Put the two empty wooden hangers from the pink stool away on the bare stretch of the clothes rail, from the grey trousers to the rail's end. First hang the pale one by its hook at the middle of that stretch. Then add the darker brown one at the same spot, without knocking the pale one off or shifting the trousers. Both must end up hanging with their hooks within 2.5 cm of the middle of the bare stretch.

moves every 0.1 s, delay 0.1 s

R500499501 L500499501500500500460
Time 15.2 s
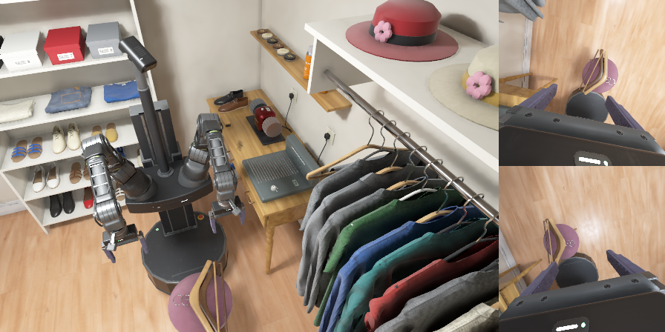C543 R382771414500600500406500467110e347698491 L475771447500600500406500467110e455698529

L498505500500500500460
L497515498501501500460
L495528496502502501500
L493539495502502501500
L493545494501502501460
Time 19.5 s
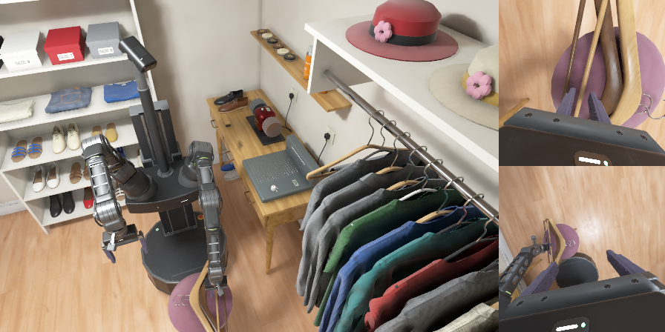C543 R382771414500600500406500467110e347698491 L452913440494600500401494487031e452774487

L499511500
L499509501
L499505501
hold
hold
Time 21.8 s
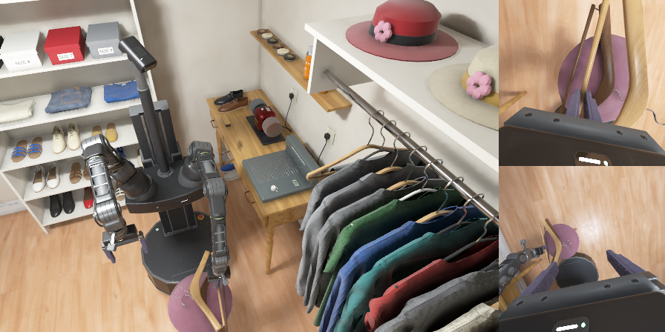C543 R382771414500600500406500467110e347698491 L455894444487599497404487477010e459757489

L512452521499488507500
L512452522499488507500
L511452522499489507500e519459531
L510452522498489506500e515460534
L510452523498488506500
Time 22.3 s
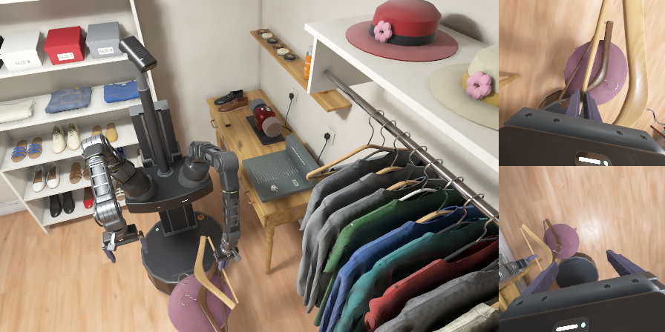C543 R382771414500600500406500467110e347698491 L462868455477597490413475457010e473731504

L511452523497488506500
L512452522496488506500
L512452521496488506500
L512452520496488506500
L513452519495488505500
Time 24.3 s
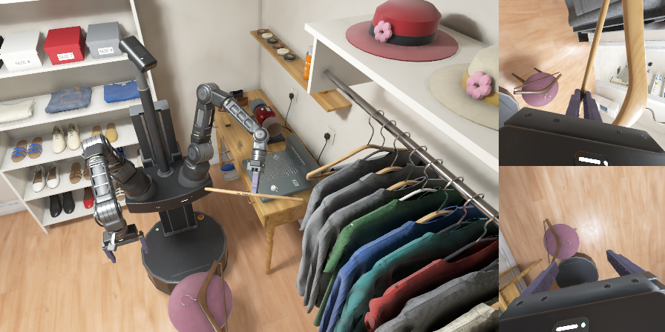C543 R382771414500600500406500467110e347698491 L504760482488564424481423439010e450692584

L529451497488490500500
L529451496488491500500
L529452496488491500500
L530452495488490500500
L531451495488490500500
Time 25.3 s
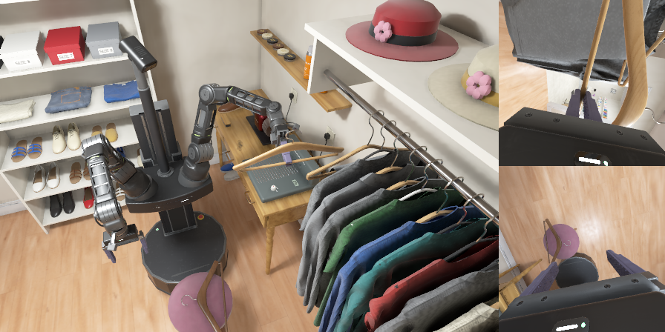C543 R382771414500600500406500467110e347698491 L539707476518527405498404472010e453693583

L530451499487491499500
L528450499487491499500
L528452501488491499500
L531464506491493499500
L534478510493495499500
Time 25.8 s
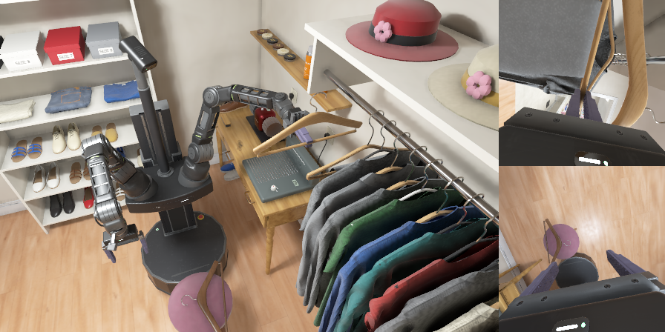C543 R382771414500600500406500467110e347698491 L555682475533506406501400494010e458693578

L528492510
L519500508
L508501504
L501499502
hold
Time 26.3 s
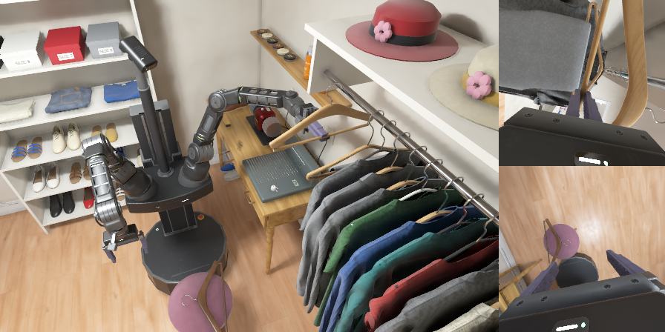C543 R382771414500600500406500467110e347698491 L567679478536502407500400498010e465694571

hold
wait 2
L497499501
hold
L497498501
hold
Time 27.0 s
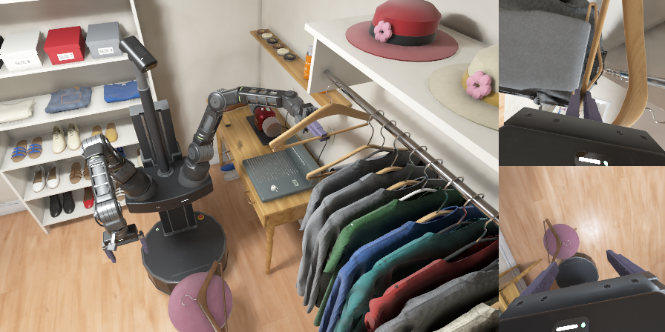C543 R382771414500600500406500467110e347698491 L567679478536502407500400498010e464694571

hold
hold
L505496499497501499500
L513493499495503498500
L519493502496502499500
L520495505
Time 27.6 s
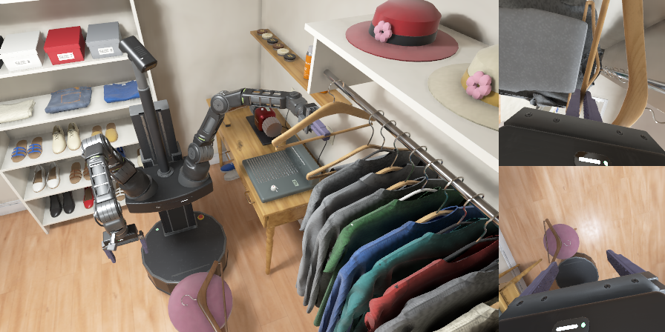C543 R382771414500600500406500467110e347698491 L571678478533498406499400502010e468695568

L517499507498500499500
L514502507
L512505506
L509508505500500500500
L507509504
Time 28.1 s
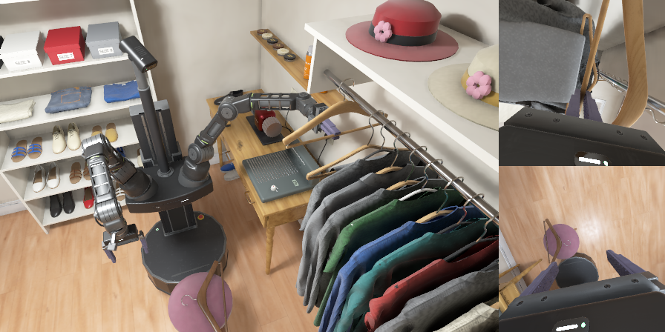C543 R382771414500600500406500467110e347698491 L580680480533496406498400504010e476699561

L506508504
L504509503
L502510502
L499509501
L498508501
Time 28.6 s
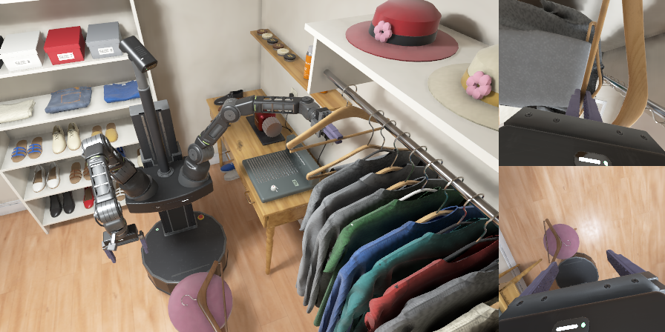C543 R382771414500600500406500467110e347698491 L584686482533496406499400504010e478701560

hold
L498500500
L498499500
hold
L498499501500500500520
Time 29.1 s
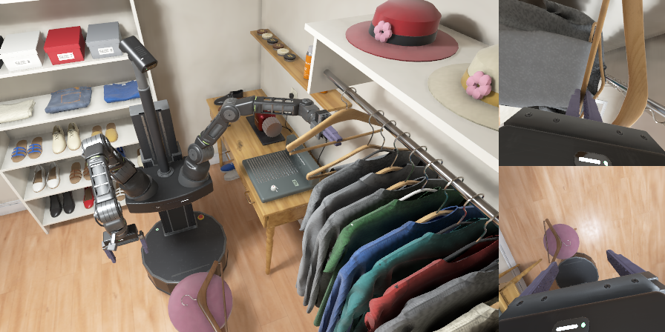C543 R382771414500600500406500467110e347698491 L583688481533496406499400504010e478700560

hold
hold
hold
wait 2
L498498502
L495498511
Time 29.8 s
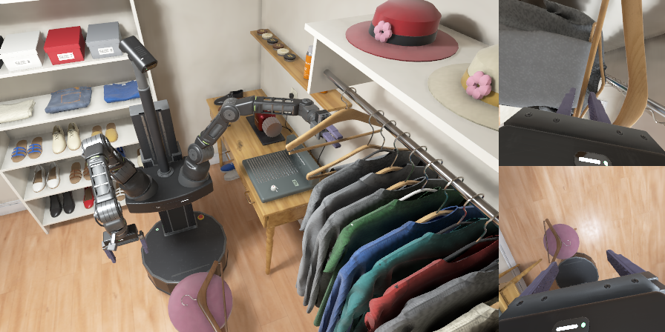C543 R382771414500600500406500467110e347698491 L583688482533496406499400504030e478700560

L491499520
L485505524502501499500
L479514523505502499500
L473529512510505499500
L468542500514507498500
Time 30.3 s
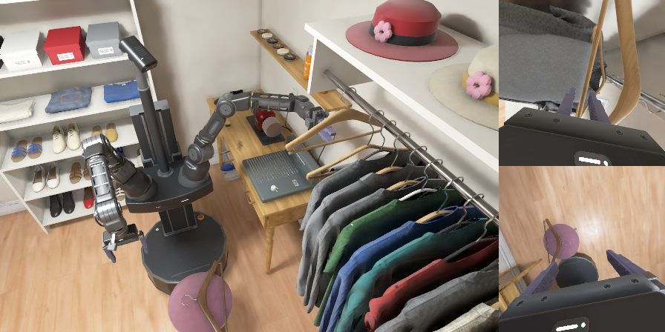C543 R382771414500600500406500467110e347698491 L578691491532499405498400500030e472697566

L466548493516509498500
L467548491517509498500
L468548489517510497500
L468547487516510497500
L470548486516510497500
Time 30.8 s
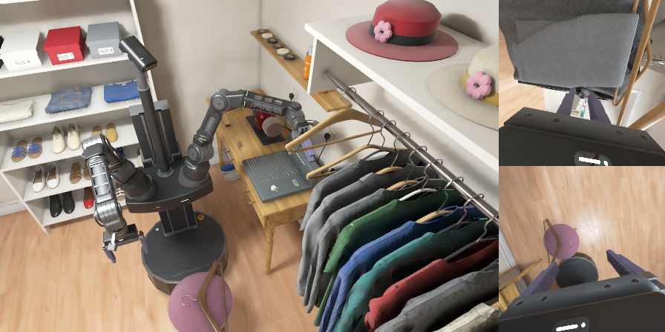C543 R382771414500600500406500467110e347698491 L562714489520522405492403476030e466694571

L470547485516511497500
L471547484516511497500
L472547483516510497500
L472546482515510497500
L472546482514511497500
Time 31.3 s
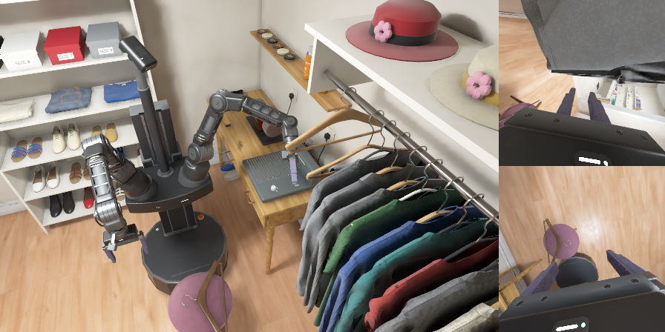C543 R382771414500600500406500467110e347698491 L546741480504549413478415451030e466694570

L473546483514511497500
L474546483514511497500
L474546482513511496500
L474546483512511496500
L474546484512511496500
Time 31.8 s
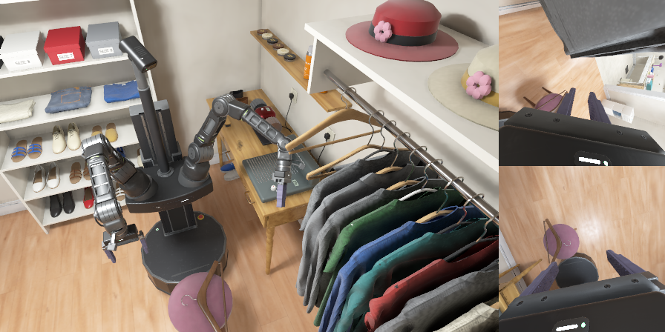C543 R382771414500600500406500467110e347698491 L530770469490572431460434436030e470696562

L475546484512511497500
L475545484511511497500
L475546485510511496500
L474546486510511496500
L474546487509511496500
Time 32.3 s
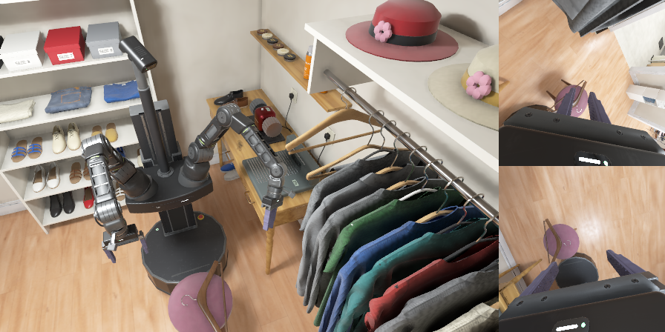C543 R382771414500600500406500467110e347698491 L517797460483586451442452435030e476701548

L475546487508511496500
L475546488508511496500
L475546489508510496500
L475546489508510496500
L475546490507510496500
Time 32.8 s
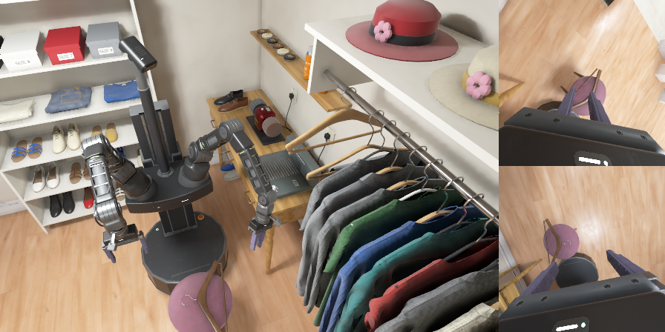C543 R382771414500600500406500467110e347698491 L503823452481594471425467442030e478709530

L475546491506510497500
L475547491505511497500
L474547492505511496500
L475546493505510496500
L475546493504510496500
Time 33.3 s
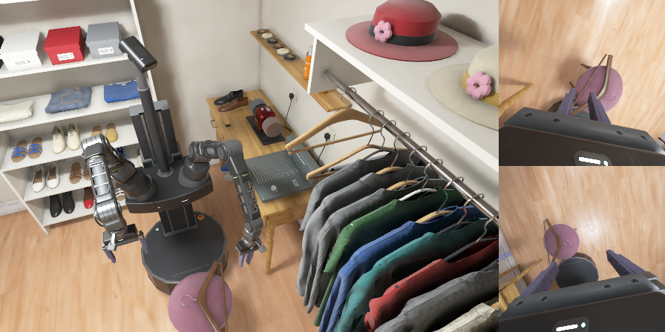C543 R382771414500600500406500467110e347698491 L489850447483598486413478456030e476724511

L475546494504510496500
L474546494503510497500
L474546494502509497500
L474547495502509496500
L474547495502510496500
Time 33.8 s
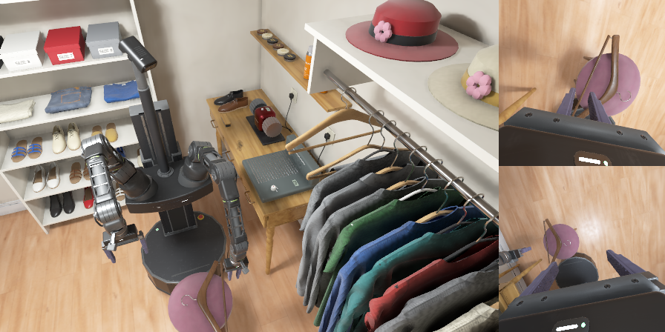C543 R382771414500600500406500467110e347698492 L475876443487599497405487472030e468742496

L475546495502510497500
L480545496501507498500
L487542498500504499500
L493533500
L497522500
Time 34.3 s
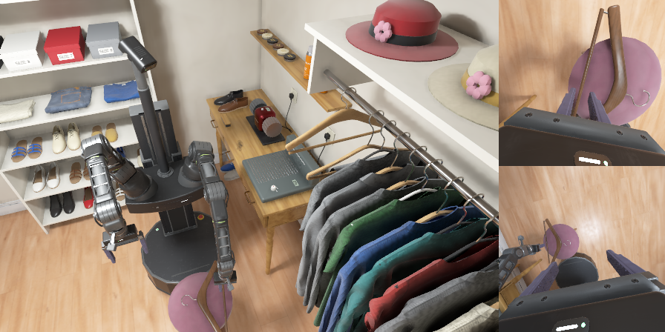C543 R382771414500600500406500467110e347698492 L463902441492600502401492486030e459766488

L499510500
hold
L500499501
hold
hold
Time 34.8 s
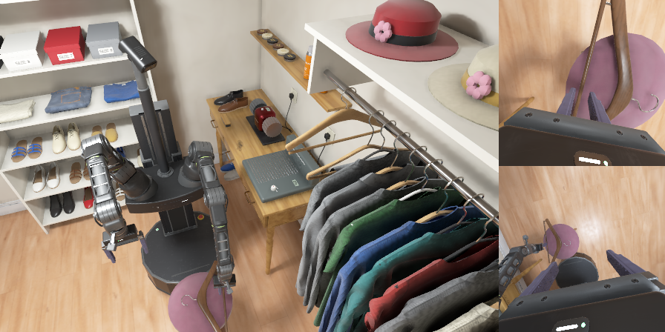C543 R382771414500600500406500467110e347698492 L462909441492600502401492486030e458772489

hold
L501499500
L502499500
hold
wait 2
L498509501499500499500
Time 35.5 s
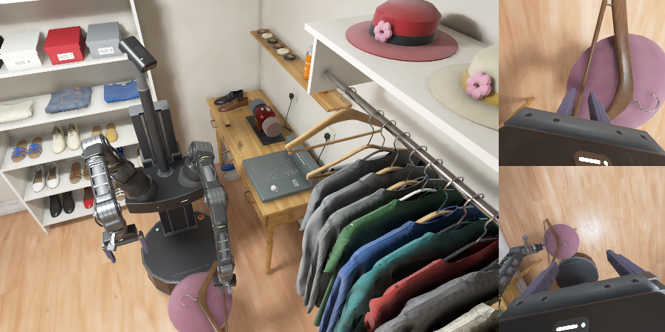C543 R382771414500600500406500467110e347698491 L463909441492600502401492486030e459772489

L497519501498500499500
L497522501
L498520501
L498517501
L498513501
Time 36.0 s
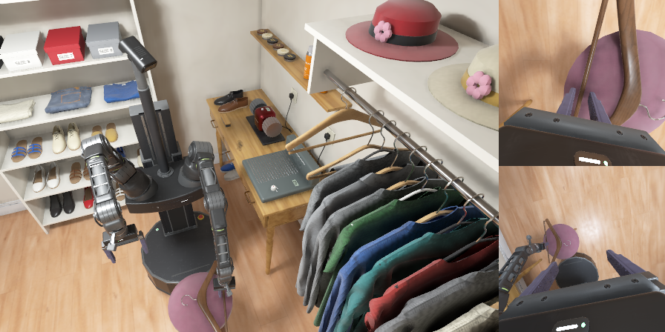C543 R382771414500600500406500467110e347698491 L462916441492600500401493486030e457781490

L499506501
hold
L500500500499500500470
hold
hold
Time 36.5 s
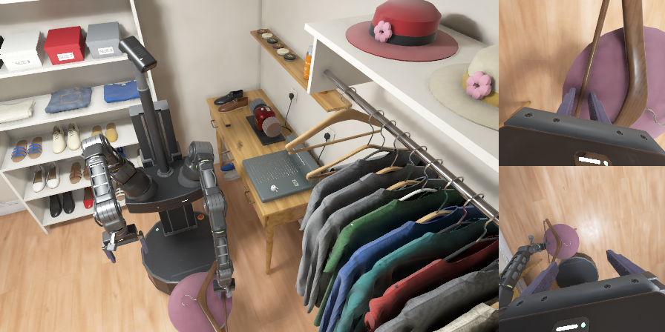C543 R382771414500600500406500467110e347698491 L461921441492600500401492486030e457785490

hold
hold
hold
hold
hold
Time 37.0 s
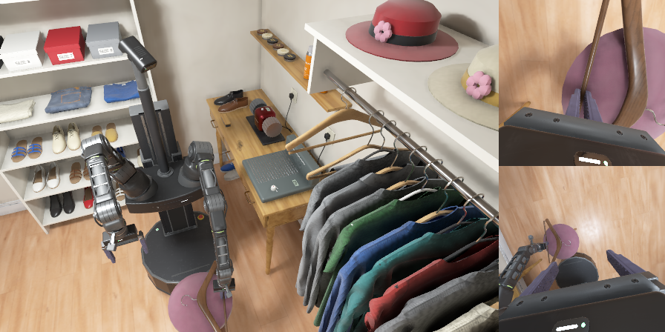C543 R382771414500600500406500467110e347698491 L461921441493600499401492487010e457785490

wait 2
L500490501
L500479501
L501469501
L502464504500498502500
L505457508500495505500
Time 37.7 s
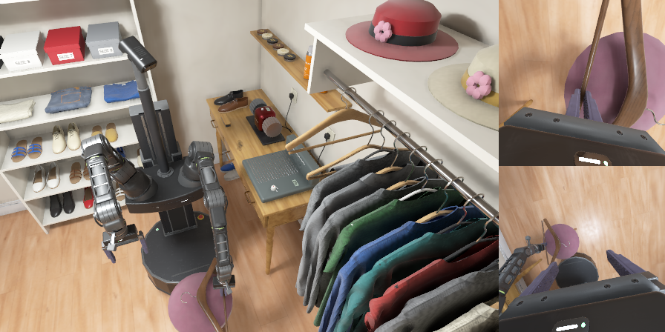C543 R382771414500600500406500467110e347698491 L462912441493600499401493486010e458775489

L508452513500493507500
L510449517501492507500
L509449518501492508500
L508449518500492508500
L508449519499491508500
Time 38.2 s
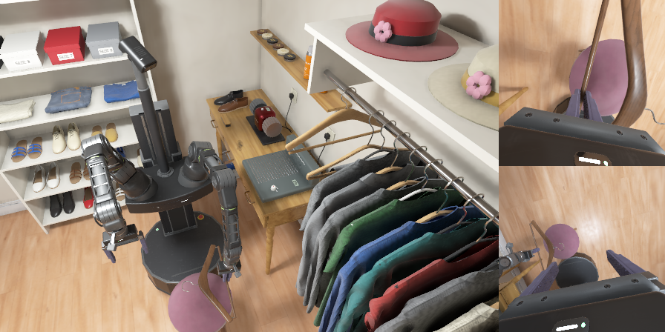C543 R382771414500600500406500467110e347698491 L466885449481598497406481473010e470749495

L508448520499491508500
L507449520498491507500
L507449520498490507500
L507449520498491507500
L508450520497491507500
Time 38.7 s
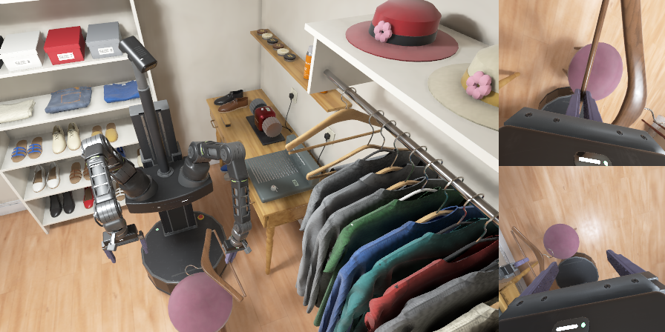C543 R382771414500600500406500467110e347698491 L471857459471595488415468457010e480725513

L508450520496490507500
L509449519496490507500
L509449519495490507500
L509450519494490506500
L510449519494490505500
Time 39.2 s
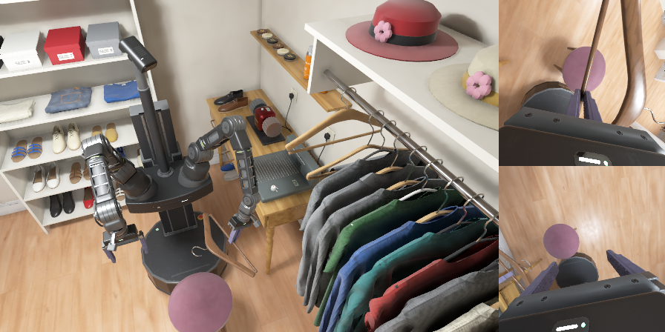C543 R382771414500600500406500467110e347698491 L476830470463589474429455446010e481707538

L511449518494490505500
L512450517493489506500
L514450516492489505500
L515449516492489505500
L516449515492489505500
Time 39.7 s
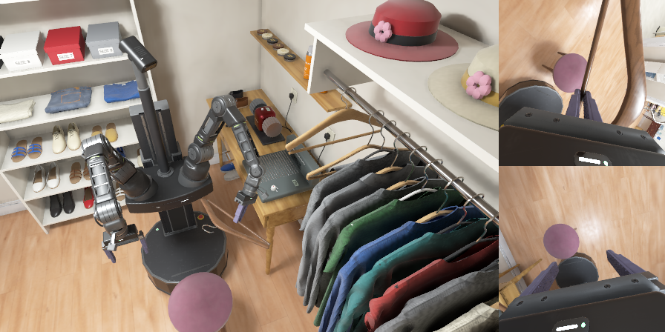C543 R382771414500600500406500467110e347698491 L482805479463582457444443440010e469695562

L517449515491488504500
L517449514490488503500
L519449513490489503500
L520449511490489503500
L522450510490488503500
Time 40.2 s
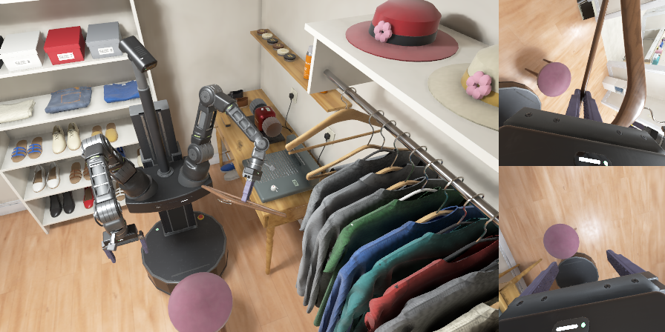C543 R382771414500600500406500467110e347698491 L493774487471569434464428441010e454692578

L523450510489488503500
L524449509488488503500
L525449507488488502500
L526449506488488502500
L527449505488488501500
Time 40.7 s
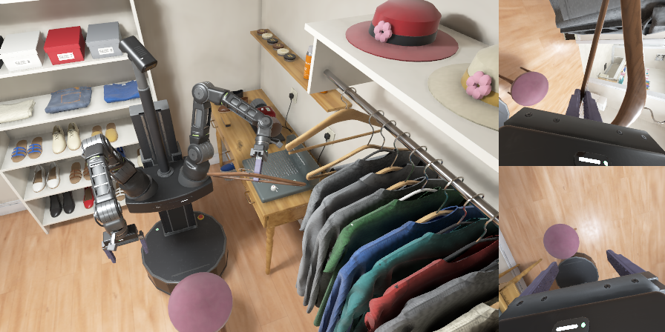C543 R382771414500600500406500467110e347698491 L506749491483554418479416449010e445692586

L528450504488488501500
L529450502488488501500
L529450501488488501500
L530450500488488501500
L530450499488488501500
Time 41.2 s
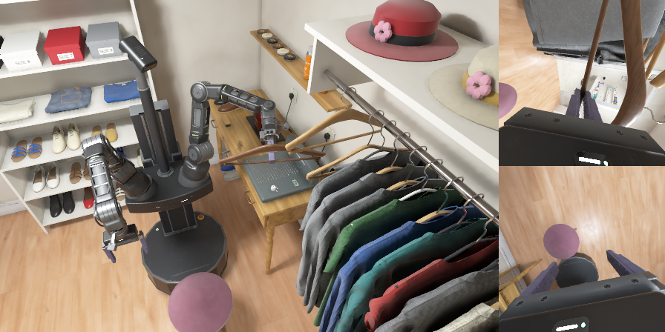C543 R382771414500600500406500467110e347698491 L524719492504533406493406467010e442692588

L531451498488489500500
L531452496488490500500
L531452494488490500500
L530452492489490500500
L530452491489491500500
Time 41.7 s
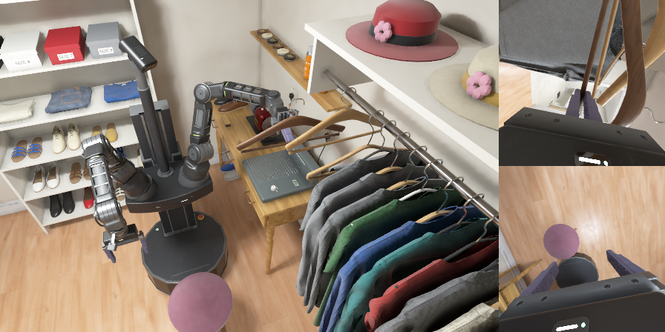C543 R382771414500600500406500467110e347698491 L541692489523513404499401487010e447692586

L531455491490492500500
L535470494493493499500
L537486499495496499500
L531497502
L521501503
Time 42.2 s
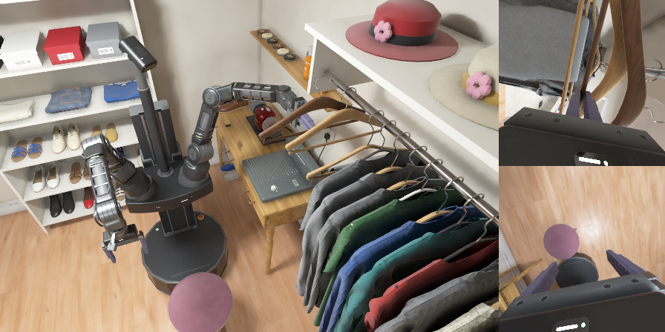C543 R382771414500600500406500467110e347698491 L559677485533501406501400499010e458692577

L509501503499499499500
hold
hold
hold
L499499501
hold
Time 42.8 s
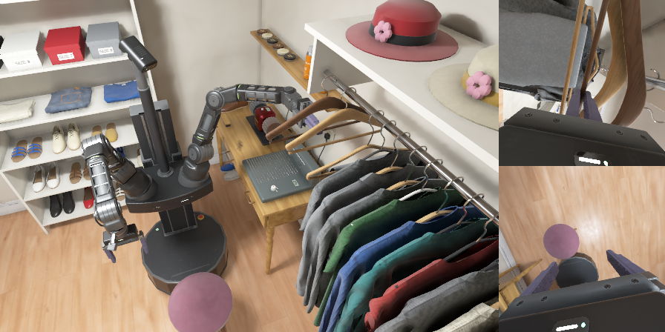C543 R382771414500600500406500467110e347698491 L565677486534499406500400501010e462693574

L503498502
L510498503
L516498504499500499500
L518498505498500499500
L518499505498500499500
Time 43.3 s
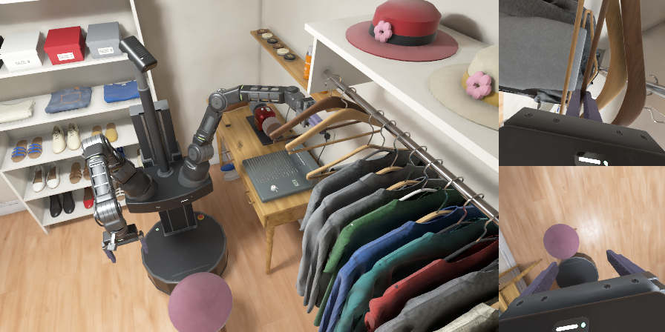C543 R382771414500600500406500467110e347698491 L569677487534499406500400501010e466694570

L516502504498500499500
L513505503
L509507501
L508508501
L507508501
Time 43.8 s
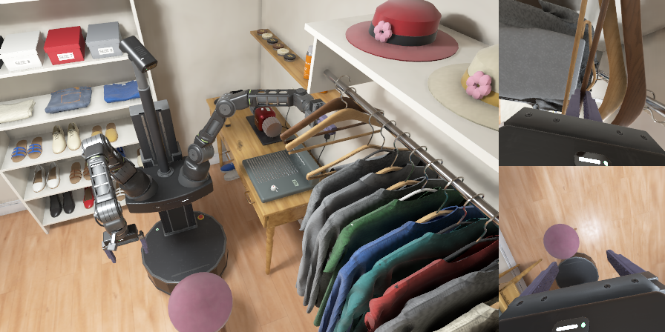C543 R382771414500600500406500467110e347698491 L578680488533497406499400503010e473698565

L506508501
L503509500
L500509499
L499508499
L498506500
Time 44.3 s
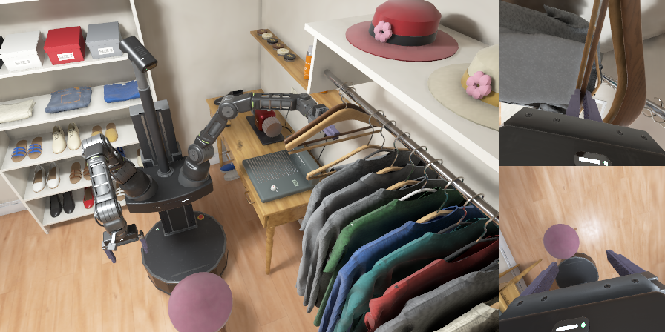C543 R382771414500600500406500467110e347698491 L582686488534497406499400503010e476699563

hold
hold
hold
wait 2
L497498501
hold
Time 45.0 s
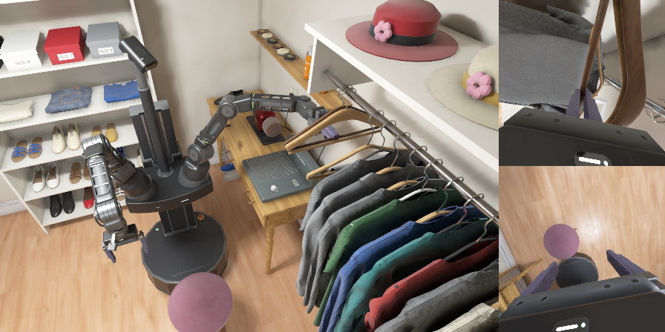C543 R382771414500600500406500467110e347698491 L582688487534497406499400503010e475699563

hold
hold
L498499501500500500520
hold
hold
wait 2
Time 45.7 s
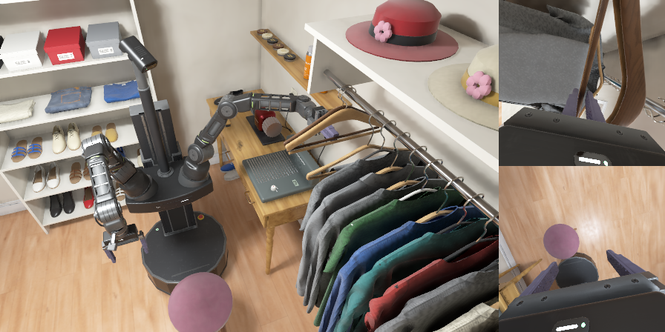C543 R382771414500600500406500467110e347698491 L581687488534497406499400503022e475699564

hold
L498499502
L496499508
L493498516
L489500522
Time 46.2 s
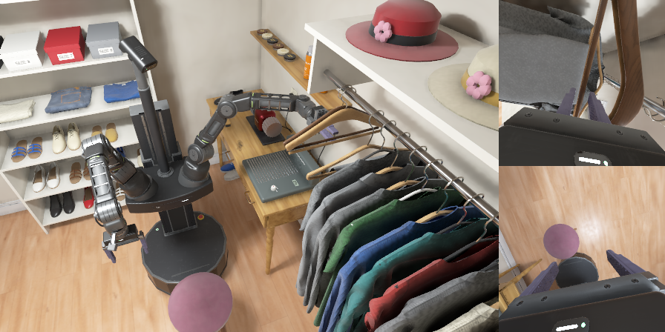C543 R382771414500600500406500467110e347698491 L581688490534497406499400503030e474698564

L484503523
L477513515
L470524505
L466529499
L466530497
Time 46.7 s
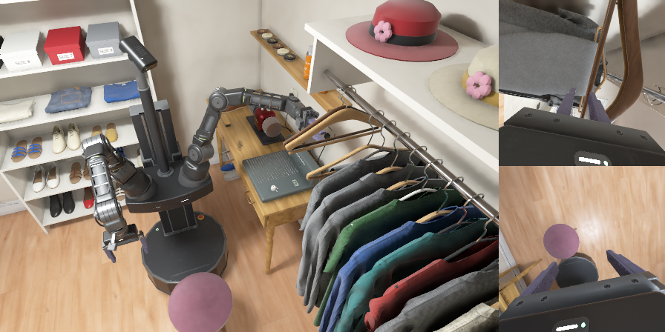C543 R382771414500600500406500467110e347698491 L571694497534496406499400503030e464694573

L469528497
L473524497
L480517498
L486511499
L492506500
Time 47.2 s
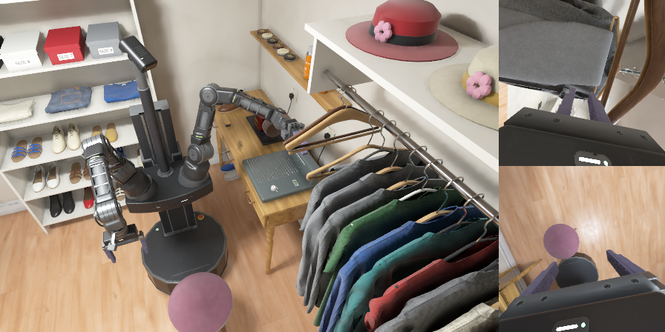C543 R382771414500600500406500467110e347698491 L556708496534496406499400503030e453692581

hold
hold
hold
hold
hold
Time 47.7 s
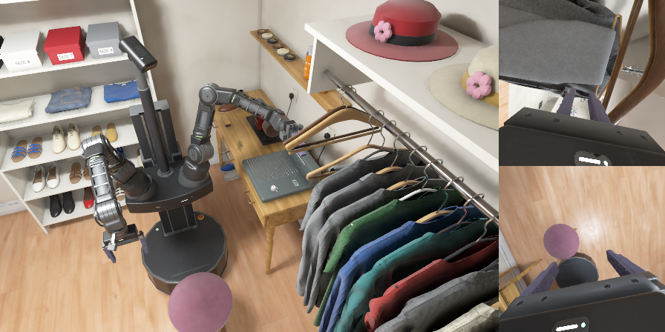C543 R382771414500600500406500467110e347698491 L555710495534497406499400503030e452692582

hold
hold
hold
hold
hold
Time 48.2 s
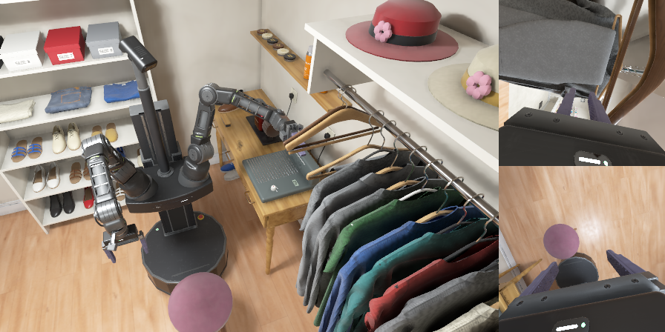C543 R382771414500600500406500467110e347698491 L555710495534497406499400503030e452692582

done
